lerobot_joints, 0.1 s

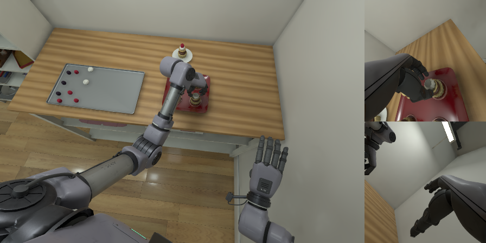R joints -29 20 141 162 12 -162, 416 -173 1003, 90 -3 -43, 42 30 86, 96, tips 15 -12 123, 26 105 124, 5 106 125, -16 106 122, -40 102 103. L joints 30 -6 90 20 -92 -41, 591 148 882, 0 0 -100, -67 75 0, 36, tips 15 -22 125, 23 -73 125, 5 -72 126, -11 -41 62, -27 -38 56. Torso joints 437. Base. Camera 209 26 1524, 32 17 -93, 46 -89 0
{"right_j1.pos": -29.1, "right_j2.pos": 20.0, "right_j3.pos": 141.0, "right_j4.pos": 162.1, "right_j5.pos": 11.9, "right_j6.pos": -162.0, "right_grip.pos": 100, "right_thumb_x.pos": 15.0, "right_thumb_y.pos": -12.1, "right_thumb_z.pos": 123.1, "right_index_x.pos": 25.9, "right_index_y.pos": 105.5, "right_index_z.pos": 124.4, "right_middle_x.pos": 5.0, "right_middle_y.pos": 106.4, "right_middle_z.pos": 125.3, "right_ring_x.pos": -16.1, "right_ring_y.pos": 106.2, "right_ring_z.pos": 121.7, "right_little_x.pos": -39.7, "right_little_y.pos": 102.0, "right_little_z.pos": 103.2, "left_j1.pos": 29.5, "left_j2.pos": -6.5, "left_j3.pos": 89.8, "left_j4.pos": 20.3, "left_j5.pos": -92.4, "left_j6.pos": -40.6, "left_grip.pos": 37, "left_thumb_x.pos": 14.6, "left_thumb_y.pos": -22.0, "left_thumb_z.pos": 124.7, "left_index_x.pos": 22.9, "left_index_y.pos": -73.2, "left_index_z.pos": 125.1, "left_middle_x.pos": 5.0, "left_middle_y.pos": -71.9, "left_middle_z.pos": 125.6, "left_ring_x.pos": -11.5, "left_ring_y.pos": -40.8, "left_ring_z.pos": 61.5, "left_little_x.pos": -27.3, "left_little_y.pos": -38.2, "left_little_z.pos": 55.7, "t1.pos": 437.3, "forward.pos": 0.0, "left.pos": 0.0, "turn_left.pos": 0.0}

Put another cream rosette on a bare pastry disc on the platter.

{"right_j1.pos": -29.0, "right_j2.pos": 19.9, "right_j3.pos": 140.9, "right_j4.pos": 162.4, "right_j5.pos": 11.8, "right_j6.pos": -162.2, "right_grip.pos": 100, "right_thumb_x.pos": 15.0, "right_thumb_y.pos": -12.0, "right_thumb_z.pos": 123.1, "right_index_x.pos": 25.9, "right_index_y.pos": 105.4, "right_index_z.pos": 124.4, "right_middle_x.pos": 5.0, "right_middle_y.pos": 106.3, "right_middle_z.pos": 125.3, "right_ring_x.pos": -16.1, "right_ring_y.pos": 106.2, "right_ring_z.pos": 121.8, "right_little_x.pos": -39.7, "right_little_y.pos": 102.0, "right_little_z.pos": 103.2, "left_j1.pos": 32.3, "left_j2.pos": -5.1, "left_j3.pos": 88.6, "left_j4.pos": 22.0, "left_j5.pos": -94.0, "left_j6.pos": -40.2, "left_grip.pos": 57, "left_thumb_x.pos": 14.6, "left_thumb_y.pos": -11.0, "left_thumb_z.pos": 124.7, "left_index_x.pos": 23.8, "left_index_y.pos": -85.2, "left_index_z.pos": 126.1, "left_middle_x.pos": 5.0, "left_middle_y.pos": -81.9, "left_middle_z.pos": 125.6, "left_ring_x.pos": -11.5, "left_ring_y.pos": -39.9, "left_ring_z.pos": 65.1, "left_little_x.pos": -27.3, "left_little_y.pos": -37.5, "left_little_z.pos": 58.2, "t1.pos": 437.3, "forward.pos": 0.0, "left.pos": 0.1, "turn_left.pos": 0.0}
